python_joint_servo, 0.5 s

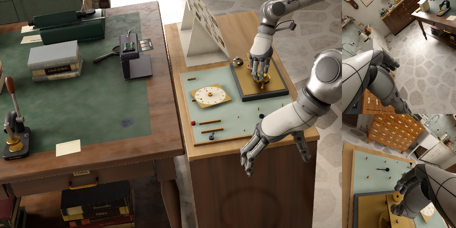R joints -4 83 -6 97 111 -57 -56, 477 -578 100, 1 -1 -100, 62 79 0, 35, tips 14 25 134, 25 76 135, 6 76 135, -11 43 71. L joints 74 66 -42 121 70 -95 65, 632 236 436, 0 0 -100, -100 0 0, 104, tips 9 10 133, 25 -112 135, 6 -113 135, -11 -113 131. Torso joints 735. Base. Camera 829 1005 1172, 1 -80 -60, -99 9 -13
right.servo_j([-0.067, 1.446, -0.098, 1.696, 1.944, -0.995, -0.983])
right.gripper.move(0.035)
right.move_thumb(0.014, 0.025, 0.134)
right.move_index(0.025, 0.076, 0.135)
right.move_middle(0.006, 0.076, 0.135)
right.move_ring(-0.011, 0.043, 0.071)
left.servo_j([1.286, 1.154, -0.739, 2.106, 1.220, -1.666, 1.135])
left.gripper.move(0.104)
left.move_thumb(0.009, 0.010, 0.133)
left.move_index(0.025, -0.112, 0.135)
left.move_middle(0.006, -0.113, 0.135)
left.move_ring(-0.011, -0.113, 0.131)
torso.move(0.735)
base.move(0.000, 0.000, 0.000)

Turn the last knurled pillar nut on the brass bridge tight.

right.servo_j([0.365, 1.293, -0.313, 1.387, 1.958, -1.697, -1.747])
right.move_index(0.025, 0.077, 0.135)
right.move_middle(0.006, 0.075, 0.135)
right.move_ring(-0.011, 0.043, 0.070)
left.servo_j([1.284, 1.156, -0.738, 2.109, 1.221, -1.666, 1.137])
